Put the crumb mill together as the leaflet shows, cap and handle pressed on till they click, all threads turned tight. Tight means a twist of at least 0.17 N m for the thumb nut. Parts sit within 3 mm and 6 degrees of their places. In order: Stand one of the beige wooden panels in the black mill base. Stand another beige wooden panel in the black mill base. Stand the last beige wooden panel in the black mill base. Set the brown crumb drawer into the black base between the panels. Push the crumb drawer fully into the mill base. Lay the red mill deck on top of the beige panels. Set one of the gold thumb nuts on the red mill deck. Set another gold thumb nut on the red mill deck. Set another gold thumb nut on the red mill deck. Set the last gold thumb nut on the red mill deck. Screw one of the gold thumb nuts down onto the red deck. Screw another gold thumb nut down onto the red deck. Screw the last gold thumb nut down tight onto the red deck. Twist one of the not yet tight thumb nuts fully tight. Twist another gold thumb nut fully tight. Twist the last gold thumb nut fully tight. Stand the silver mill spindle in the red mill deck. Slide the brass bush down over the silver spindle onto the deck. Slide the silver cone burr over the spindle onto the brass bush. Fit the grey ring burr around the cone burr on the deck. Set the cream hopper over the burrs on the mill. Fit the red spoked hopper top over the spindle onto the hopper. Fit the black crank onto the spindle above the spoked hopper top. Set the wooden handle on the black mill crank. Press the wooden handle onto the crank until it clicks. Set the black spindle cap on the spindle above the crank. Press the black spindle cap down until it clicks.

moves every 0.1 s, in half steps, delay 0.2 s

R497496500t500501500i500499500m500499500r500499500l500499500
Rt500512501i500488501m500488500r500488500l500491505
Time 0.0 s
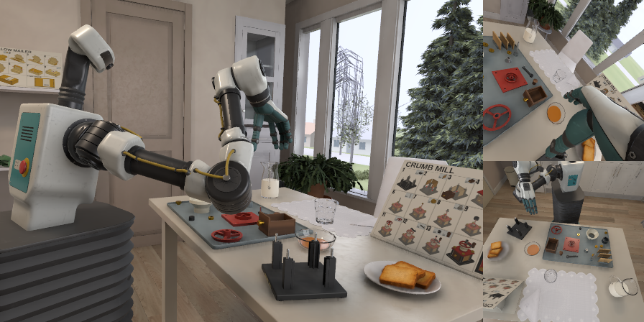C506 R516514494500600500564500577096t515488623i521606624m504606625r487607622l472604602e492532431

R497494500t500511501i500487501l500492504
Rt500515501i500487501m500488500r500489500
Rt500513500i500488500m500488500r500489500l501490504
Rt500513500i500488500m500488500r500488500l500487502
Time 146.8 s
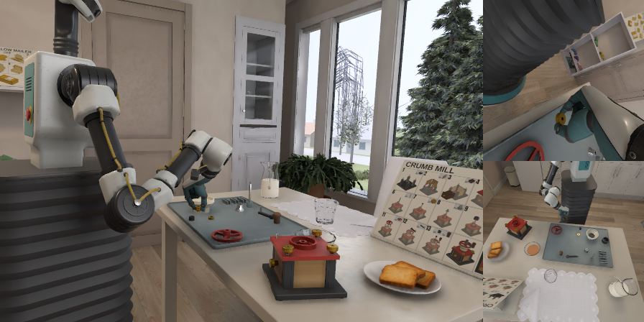C506 R463568518515595527413500549010t515529625i515563625m507545565r490542557l479541552e431549440

B488501455
B490500464
B492500472
B494500480
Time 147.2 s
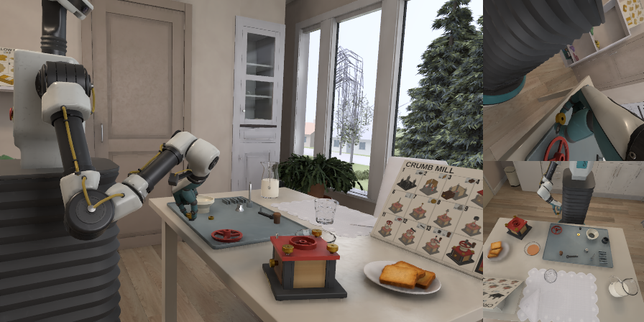C506 R459568498519595524422500563010t515529625i515563625m507545565r490542557l479541552e416549426

B497500490
hold
hold
R523496492500506500500 B500500500
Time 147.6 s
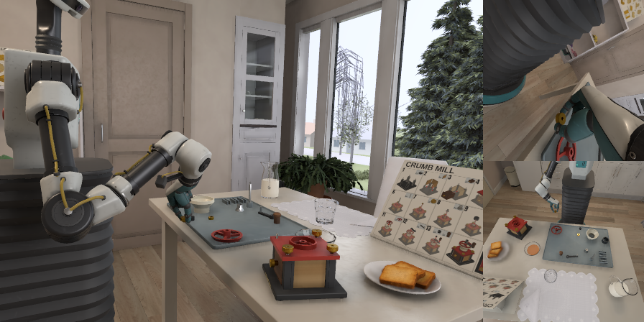C506 R457568490521595523426500568010t515529625i515563625m507545565r490542557l479541552e409549421

R545492478500514500500
R566488465500520500500
R579486460500524500500
R589484457500528497500
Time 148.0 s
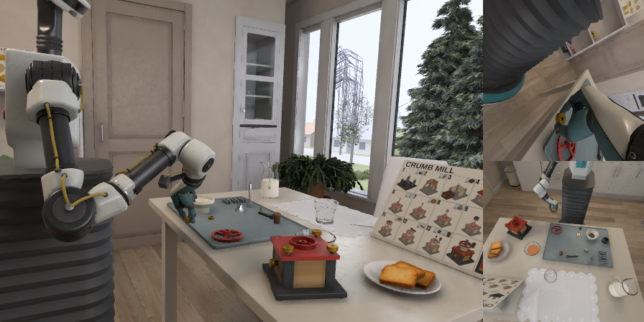C506 R460568489521595522428500570010t515529625i515563625m507545565r490542557l479541552e412546417

R590484458500528497500
R589484457498528499500
R589484457500528500500
R587484456501528498500t502507498r500500501l500500501
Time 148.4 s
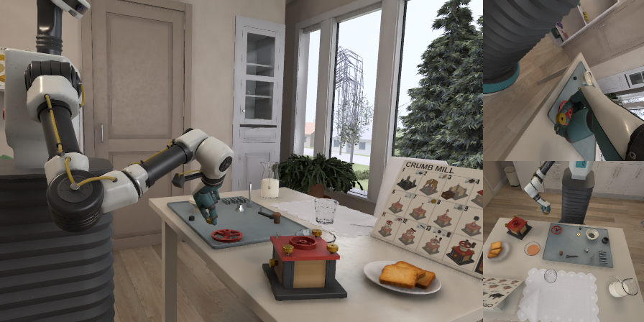C506 R480565479526595517444500583010t515529625i515563625m507545565r490542557l479541552e421536408

R590484455500528497500i501494498
R587486456498526499500i501493498
R589484457498526499500t500507498
R586484458500526497500t500508498i501491498r500500499l500500499
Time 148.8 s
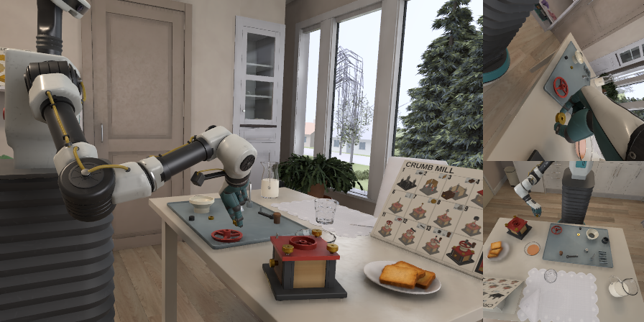C506 R497563470528595513460500592010t516529624i515563625m507545565r490542558l478541552e428530408

R578486462500524497500t499510497i501490497m500500499r500501498l500501499
R556496473498518499500t500511497i502488496
R534506482498512499500t500512497i502487496m500500498l501501499
R513506492t501514496i502486495
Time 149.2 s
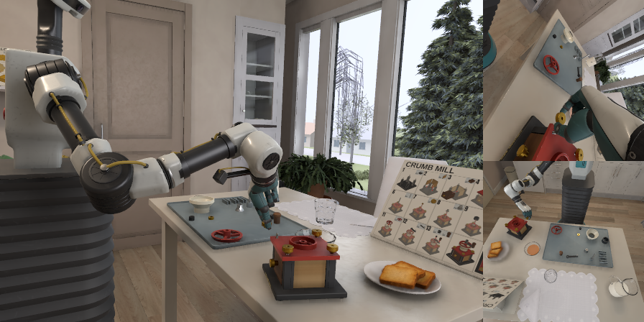C506 R518560460531595506480500598009t516529624i515563625m507545564r490542557l478541552e436528413

Rt500510498i501491498
Rt500506499i501494499
Rm500500501l500499501
R499496502i501493498m500500502r500499501
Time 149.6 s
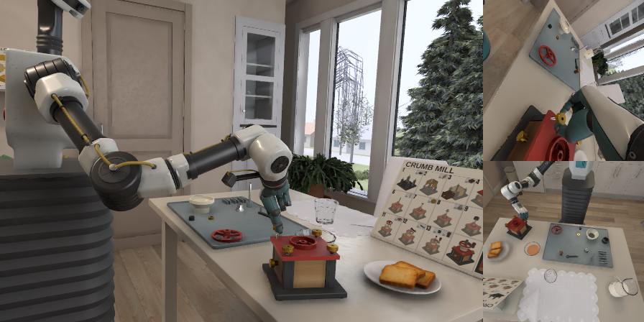C506 R523562457531595504485501599009t516529624i515562625m507545563r490543556l478542551e438528416

hold
R497498500501502498500
R494504501
R494510498501500498500
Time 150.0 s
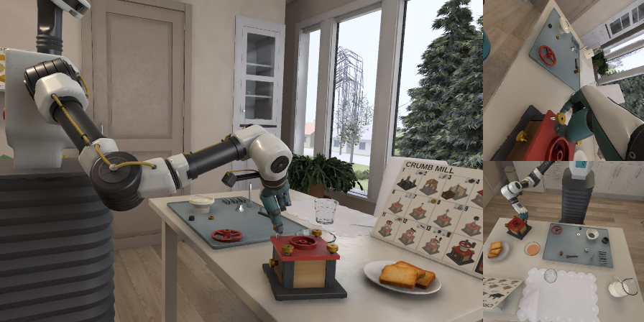C506 R523562457531595504485501599010t515529624i515563626m507545564r490542557l478541552e438528417

R496514499
R497510500
hold
hold
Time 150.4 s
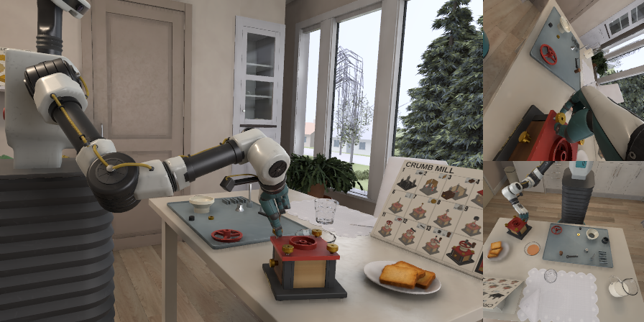C506 R523564457532595505486500599010t515529624i515563625m507545564r490542557l478541552e437528416

R497496500
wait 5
R497494500t500503499i501497499
Rt500499500i500499500
Rt500498500i500502500
R497492500t500496500i500504500
R497480500t500490500i500511500m500500502r500500502l500500502
R497466500i500512500m500498504
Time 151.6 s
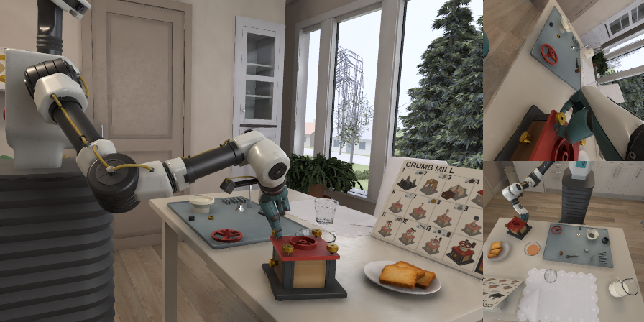C506 R523565457532595505485500599012t515528624i515564626m507545564r490542557l478541552e437529416

R497462500i500508500m500500506r500498506l501498505
R497466500m499500506r500499505
R497478500m499500505r500500504l501499504
Rm500499504r500500502
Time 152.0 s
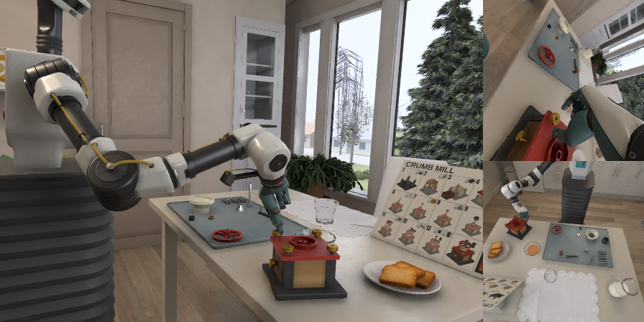C506 R523560457532595505486500599026t515519624i515576626m507544568r490541560l478540554e438527414

Rr500500502l500500502
Rm500500501
hold
R496496502t515506500i500510500m499500506r500500502
Rt541528493i502535494m498510531r500497515l501498505
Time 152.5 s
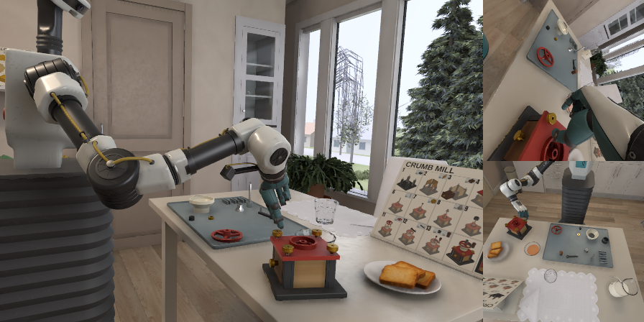C506 R523558457532595505486500599027t515517624i515576626m506543574r490541565l479539559e438526414

Rt552549477i506554483m497553551r497522547l497507528
Rt538565461i508551476m498597530r491573549l487542544
Rt505563455i509531481m500599497r493603517l477576526
Rt487542469i506513489r496580491l482573502
